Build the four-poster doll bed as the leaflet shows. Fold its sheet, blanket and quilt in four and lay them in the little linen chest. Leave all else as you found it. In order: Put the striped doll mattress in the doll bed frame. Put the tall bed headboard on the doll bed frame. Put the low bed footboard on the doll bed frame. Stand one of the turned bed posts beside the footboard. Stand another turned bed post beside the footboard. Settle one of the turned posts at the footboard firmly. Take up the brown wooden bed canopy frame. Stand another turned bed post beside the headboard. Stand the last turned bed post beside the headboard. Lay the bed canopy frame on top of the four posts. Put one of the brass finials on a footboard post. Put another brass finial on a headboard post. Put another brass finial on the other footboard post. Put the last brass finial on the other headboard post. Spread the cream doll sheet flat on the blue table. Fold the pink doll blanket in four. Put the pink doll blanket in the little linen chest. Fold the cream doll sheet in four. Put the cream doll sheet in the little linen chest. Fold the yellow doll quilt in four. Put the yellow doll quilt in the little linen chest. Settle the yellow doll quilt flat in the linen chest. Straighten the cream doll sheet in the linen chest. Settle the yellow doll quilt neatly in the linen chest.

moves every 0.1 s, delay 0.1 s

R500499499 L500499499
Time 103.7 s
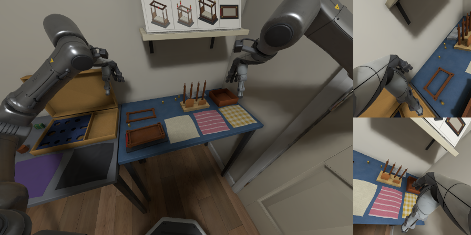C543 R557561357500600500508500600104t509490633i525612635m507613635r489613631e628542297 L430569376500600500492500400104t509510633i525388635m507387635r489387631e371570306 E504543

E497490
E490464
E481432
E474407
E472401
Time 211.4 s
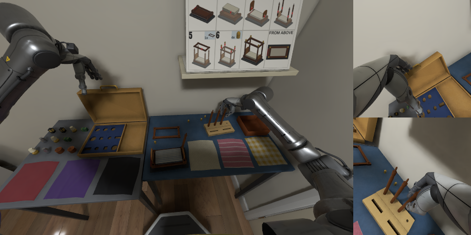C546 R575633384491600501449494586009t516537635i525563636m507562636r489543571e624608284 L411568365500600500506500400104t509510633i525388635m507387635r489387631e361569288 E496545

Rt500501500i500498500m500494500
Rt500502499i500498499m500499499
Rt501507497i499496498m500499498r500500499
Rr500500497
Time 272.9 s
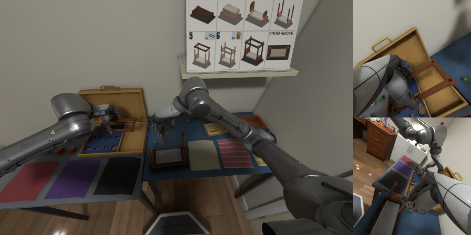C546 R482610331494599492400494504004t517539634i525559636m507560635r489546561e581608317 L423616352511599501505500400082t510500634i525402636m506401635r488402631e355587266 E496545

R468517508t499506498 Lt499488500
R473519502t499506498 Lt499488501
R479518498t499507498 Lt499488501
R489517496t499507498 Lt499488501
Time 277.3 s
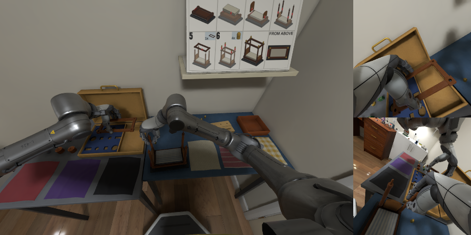C546 R469626331493599493400493504004t517539634i525559636m507560635r489546561e573616313 L423616352511599501505500400082t510500634i525402635m507401635r489401631e355588266 E496545

R501502500t498507498 Lt499488501
R501503499t498507498 Lt499488500
R501503498t498506498 Lt499488500i500507500
R501502499t498506498 Lt499488500
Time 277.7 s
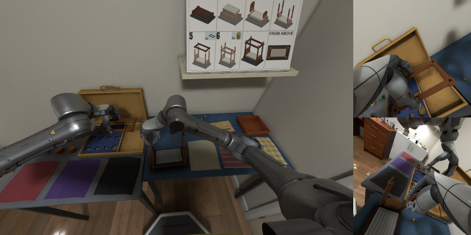C546 R469627331493599493400493504004t517539634i525559636m507560635r489546561e573616312 L423616352511599501505500400082t510500634i525402636m507401635r489401631e355588266 E496545

R501499499t498506498 Lt499488500
Rt498506498 Lt499488501
Rt498506498 Lt499488501
Rt498506498 Lt499488501
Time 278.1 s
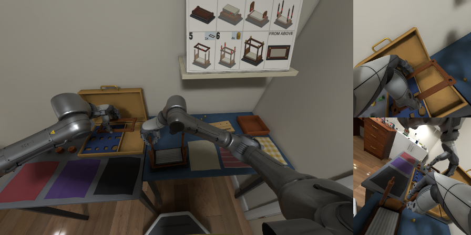C546 R469627331493599493400493504004t517539634i525558636m507560635r489546561e573616312 L423616352511599501505500400082t510500634i525402635m507401635r489401631e355588266 E496545

Rt498506498 Lt499488501
Rt498506498 Lt499488501
Rt499504499i500498499m500498499 Lt499488500
Rt500501500i500499500m500499500 Lt499488500
Rt500499500i500501500m500501500 Lt499488500
Lt499488501
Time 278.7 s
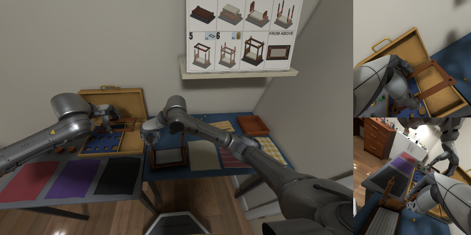C546 R469627331493599493400493504005t517538634i526559636m507560635r489546561e573616312 L423616352511599501505500400082t510500633i525402635m507401635r489401631e355588266 E496545

Rt500499500i500501500m500501500 Lt499488501
Rt500499500i500501500m500502500 Lt499488501
Rt499496500i500505500m500505500 Lt499488501
Rt499492500i500511500m500510500r500498504 Lt499488501
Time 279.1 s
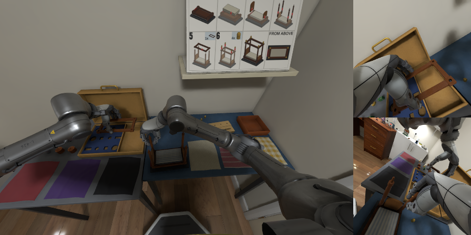C546 R469627331493599493400493504010t516536634i526561636m507563635r489546561e573616312 L423616352511599501505500400082t510500634i525402635m507401635r489401631e355588266 E496545

Rt498490500i500513500m500511500r500499506 Lt499488500
Rt499493500i500509500r500499506 Lt499488500
Rt500497500r500499506 Lt499488500
Rt500500501 Lt499488501
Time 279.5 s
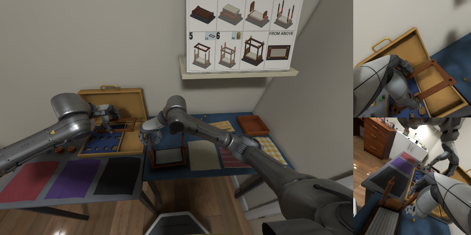C546 R469627331493599493400493504031t515527634i526574636m507574635r489544568e573616312 L423616352511599501505500400082t510500633i525402635m507401635r489401631e355588266 E496545

Rt500501500r500499503 Lt499488501
Rt500501500 Lt499488501
Lt499488501
Lt499488501
Lt499488500i499507500
R501498499 L501498499t499488500
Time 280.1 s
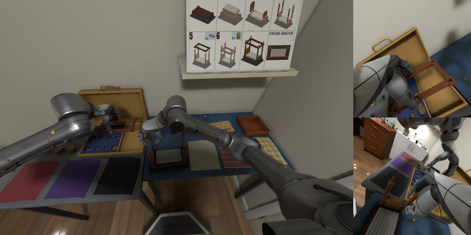C546 R469627331493599493400493504030t515528634i526574636m507574635r489543571e573616312 L423616352511599501505500400082t510500634i525402635m507401635r489401631e355588266 E496545

R501494499e499495501 L501494499t499488500e501496501
R501488499e500488500 L501487499t499488501e501489501
R501481499e500481500 L501480499t499488501e501482501
R501475499e499477501 L501475499t499488501e501477502
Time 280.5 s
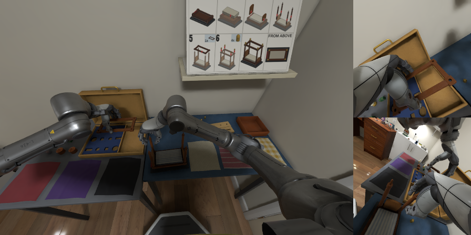C546 R469627331493599493400493504030t515528634i526574636m507574635r489543571e573616312 L423616352511599501505500400082t510500634i525402635m507401635r489401631e355587266 E496545

R501470499e499474503 L501470499t499488501e500474503
R501472499e499475502 L501472499t499488501e500476503
R501477499e500477501 L501476499t499488501e501478502
R501479499e500478500 L501478499t499488501e501480501
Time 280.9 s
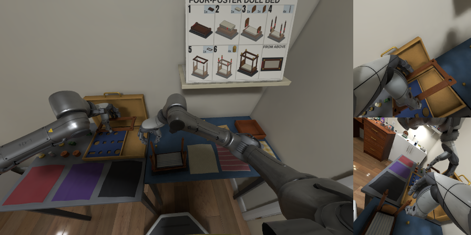C546 R469625331493599493400493504030t515528634i526574636m507574635r489543571e573615313 L423614352511599501505500400082t510500634i525402635m507401635r489401631e355587267 E496545

R501478499e500478500 L501477499t499488501e501479501
R501477499e499478500 L502477499t499488500e501479501
R501476499e499477501 L502476499t499488500e501478502
R502477499e500477501 L501476499t499488500e501478501
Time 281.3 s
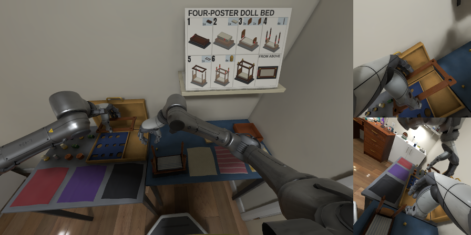C546 R469625331493599493400493504030t515528634i526574636m507574635r489543571e573615313 L423614352511599501505500400082t510500634i525402635m507401635r489401631e355587267 E496545

R502478499e500478500 L501477499t499488501e501479501
R501477499e499478500 L501478498t499488501e501479501
R501477499e499477500 L501477499t499488501e501479501
R501479499e500478499 L501479499t499488501e501479500
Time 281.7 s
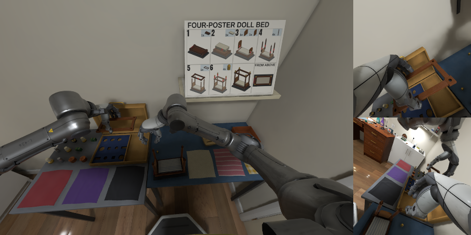C546 R469625331493599493400493504030t515528634i526574636m507574635r489543571e573615313 L423614351511599501505500400082t510500634i525402635m507401635r489401631e355587266 E496545

R501484499e500481498 L501483499t499488501e501482500
R501490499e500488498 L501490498t499488501e501489500
Lt499488501
Lt499488500
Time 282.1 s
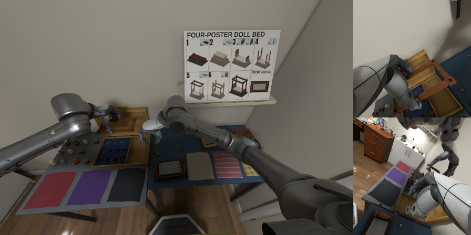C546 R469627331493599493400493504030t515528634i526574636m507574635r489543571e573616312 L423616351511599501505500400082t510500634i525402635m507401635r489401631e355588266 E496545

R501499499 Lt499488500
Lt499488500
Lt499488501
R506499499 Lt499488501
R513500499501500500500 Lt499488501
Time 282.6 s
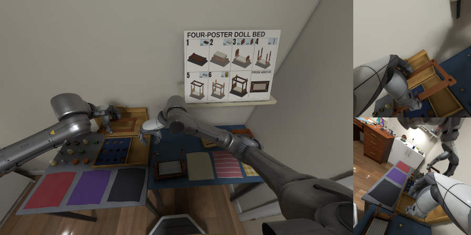C546 R469627331493599493400493504030t515528634i526574636m507574635r489543571e574616312 L423616351511599501505500400082t510500634i525402635m507401635r489401631e355588266 E496545

R522502499501500499500 Lt499488501
R529503499501499499500 Lt499488501
R535504500501499499500 L506499497t499488501
R540504500501499499500 L513501494t499488500
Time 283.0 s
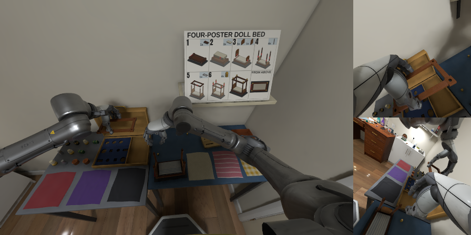C546 R478629331494600494400494503030t515528634i526574636m507574635r489543571e584616309 L423616351511599501505500400082t510500634i525402635m507401635r489401631e355588266 E496545

R544504500502499498500 L521503490500499500500t499488500
R546505500 L527506487t499488500
R546506500501499498500t500499500e537496483 L531506485500499500500t499488501
R546506500501498498500e536495481 L532507485t499488501
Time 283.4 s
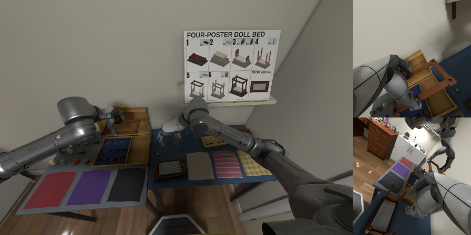C546 R496631331496600496400496502030t515528634i526574636m507574635r489543571e599615302 L431618347511599501506500400082t510500633i525402635m507401635r489401631e359594270 E496545

R546506500502498498500 L532507485500499500500t499488501
R546505500 L533507484t499488501
R546506500501499498500m500501500 L533507484500499501500t499488501e525525518
R546506501501499498500 L533507484500499501500t499488501e546555511
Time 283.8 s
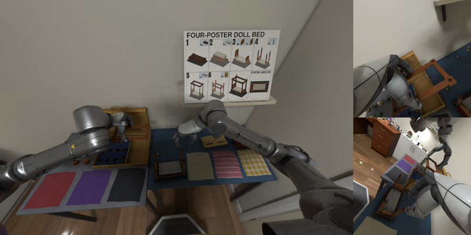C546 R514634331497600499400497500031t515527634i526574636m507574635r489543571e614612293 L444621341511599502507501400082t510500634i525402635m507401635r489401631e367602276 E496545

R544510502501499498500 L533507484500499500500t499488500e566575502
R541517504501499498500 L532508484499499500500t499488500e568568498
R537524506 L532507484500499500500t499488500e556544500
R531530508 L531508484500499501500t499488501e541526503
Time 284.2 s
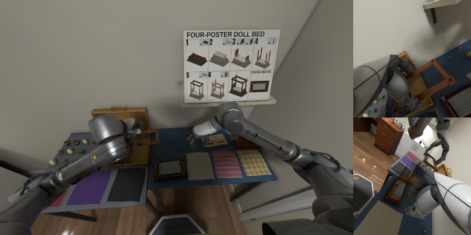C546 R531639333500600500400500498032t515527634i526574636m507575635r489543571e625608283 L456624335511599502509501400082t510500633i525402635m507401635r489401631e391627276 E496545

R525533509 L531508484500499500500t499488501e532515506
R521533509 L531508485500499500500t499488501e524507510
R519529508 L531509485500499500500t499488501e511495518
R516525506 L531510486499499500500t499488501e500483526
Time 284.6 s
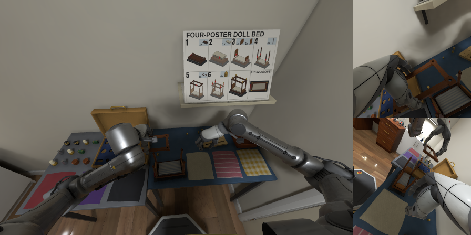C546 R542652337500600500400500498032t515527634i526574636m507575635r489543571e627610277 L470628329511599502511501401082t510500634i525402635m507401635r489401631e401631280 E496545

R512519505 L529514488499499500500t499488501e501484523
R508514503 L526518490t500488500e508495512
R505508501 L523522493t500488500e512506501
R502503499 L518523496t500488501e510508496
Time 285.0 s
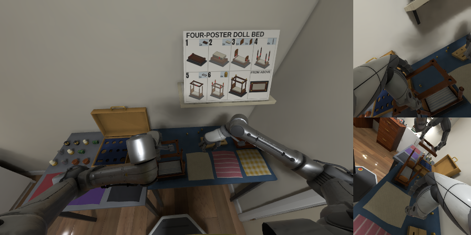C546 R547660339500600500400500498032t515527634i526574636m507575635r489543571e627611275 L481635324510599502512501401082t510500634i525402635m507401635r489401631e404628286 E496545

L513520499500500499500t499488501
L509516500t499488501
L505510499t500488501
L502504499t500488501
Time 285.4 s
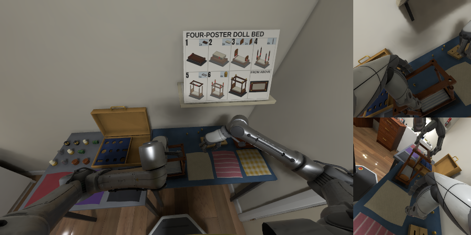C546 R547661339500600500400500498032t515527634i526574636m507575635r489543571e627611275 L487643324510599502512501401082t510500634i525402635m507401635r489401631e406630284 E496545

Lt500488501
R499499499 Lt500488501
Lt500488500
Lt500488500
Lt500488501
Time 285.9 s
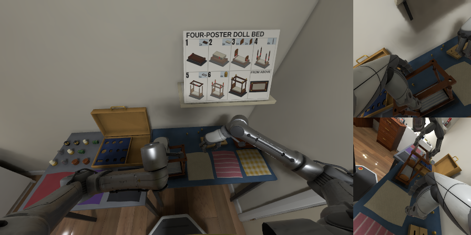C546 R547661339500600500400500498032t515527634i526574636m507575635r489543571e627611275 L487643324511599502512501401082t510500633i525402635m507401635r489401631e406631284 E496545

R497499499 L498499499t500488501
Lt500488501
Lt500488501
Lt500488501
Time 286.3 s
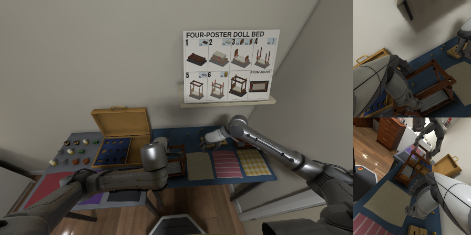C546 R547661339500600500400500498032t515527634i526574636m507575635r489543571e627611275 L487643325511599502512501401082t510500634i525402635m507401635r489401631e406631283 E496545

Lt500488501
Lt500488501
L499501499t500488500
L498502499500500501500t500488500
L498504498t500488501
L498504498500499501500t500488501
L498504498t500488501
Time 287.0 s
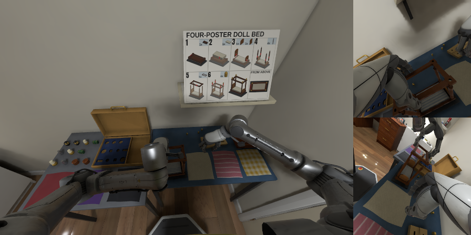C546 R547661339500600500400500498032t515527634i526574636m507575635r489543571e627611275 L486645324510600502512501401082t510500634i525402635m507401635r489401631e406631283 E496545

L499504499t500488501
L499503499t500488501
Lt500488501
Lt500488501
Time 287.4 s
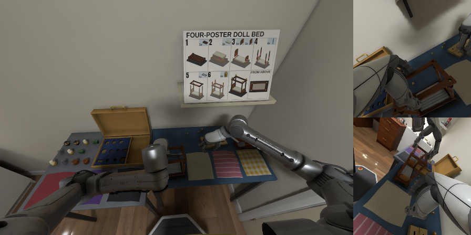C546 R547661339500600500400500498032t515527634i526574636m507575635r489543571e627611275 L486646324509600502513501401082t510500634i525402635m507401635r489401631e405631282 E496545

Lt500488501
Lt500488500
L499500499t500488500
L499501499t500488500
L499502499t500488501
Lt500488501
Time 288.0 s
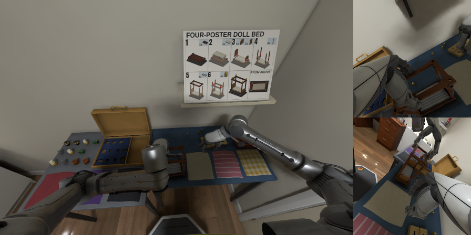C546 R547661339500600500400500498032t515527634i526574636m507575635r489543571e627611275 L486647324509600502513501401082t510500633i525402635m507401635r489401631e405631282 E496545

L499501498t500488501
L499501498t500488501
L499502499t500488501
L499502499t500488501
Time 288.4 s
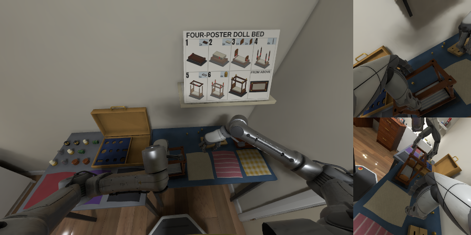C546 R547661339500600500400500498032t515527634i526574636m507575635r489543571e627611275 L486648324509600502513501401082t510500634i525402635m507401635r489401631e405632281 E496545

L499501499t500488501
L499501499t500488501
L499501499t500488501
L499502499t500488501
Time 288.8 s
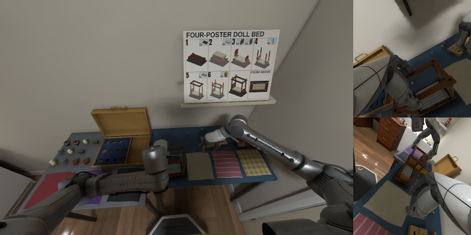C546 R547661339500600500400500498032t515527634i526574636m507575635r489543571e627611275 L486649324509600502513501401082t510500634i525402635m507401635r489401631e405632281 E496545

Lt500488500
L499501499t500488500
L499502499t500488501
L499502499t500488501
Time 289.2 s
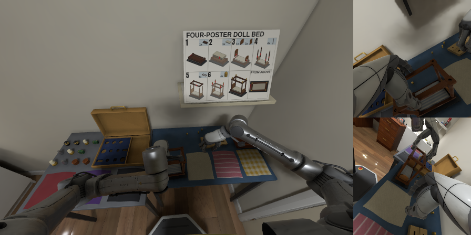C546 R547661339500600500400500498032t515527634i526574636m507575635r489543571e627611275 L486649324509600502513501401082t510500633i525402635m507401635r489401631e404632280 E496545

L499502499t500488501
Lt500488501
L499502499t500488501
L499502499t500488501e498498503
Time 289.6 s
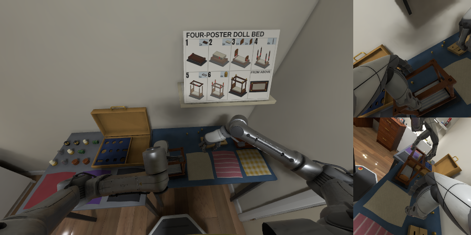C546 R547661339500600500400500498032t515527634i526574636m507575635r489543571e627611275 L486650324509600502513501401082t510500634i525402635m507401635r489401631e404632280 E496545

L499502498t500488501e498497503
L499501498t500488501e499498501
L499501499t500488500
L499502499t500488500
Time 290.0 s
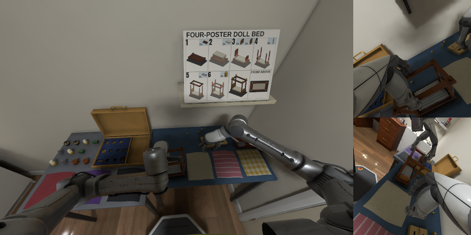C546 R547661339500600500400500498032t515527634i526574636m507575635r489543571e627611275 L486651324509600502513501401082t510500634i525402635m507401635r489401631e404632280 E496545

Lt500488501
L499502499t500488501i500507501
L499499499t500488501
Lt500488501
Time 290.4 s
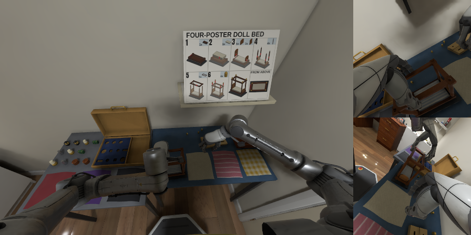C546 R547661339500600500400500498032t515527634i526574636m507575635r489543571e627611275 L486652325509600502513501401082t510500634i525402636m507401635r489401631e403632280 E496545

Lt500488500
Lt500488500
Lt500488500
Lt500488501
Lt500493501i500504500m500502500r500501500
Lt500499500i500501500m500501500
Lt500500499i500499500m500499500r500499500
Lt500501500
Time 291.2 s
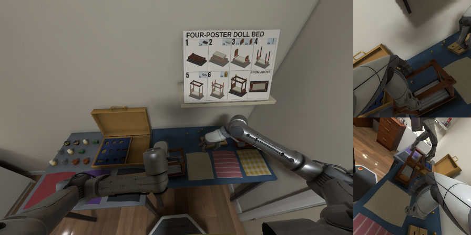C546 R547661339500600500400500498032t515527634i526574636m507575635r489543571e627611275 L486652324509600502513501401083t510501633i525401636m507401635r489401631e403632280 E496545

Li500499500m500499500r500499500
Lt500501500i500499500m500498500r500498500
Lt500503500i500496500m500495500r500495500
Lt499505500i500493500m500493500r500493500
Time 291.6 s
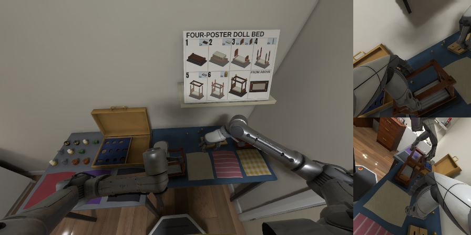C546 R547661339500600500400500498032t515527634i526574636m507575635r489543571e627611275 L486652324509600502513501401086t510502633i525400636m507399635r489399631e403632280 E496545

Lt499503501
Lr500497500
Lt500499500
hold
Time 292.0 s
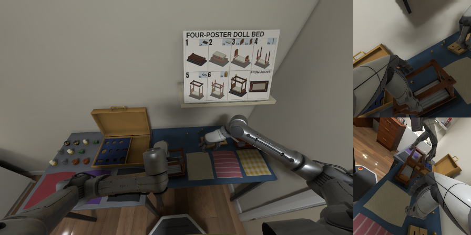C546 R547661339500600500400500498032t515527634i526574636m507575635r489543571e627611275 L486652324509600502513501401097t509506634i525393636m507393635r489393632e403632280 E496545

hold
hold
L499491499
L499483499t500499500m500501500
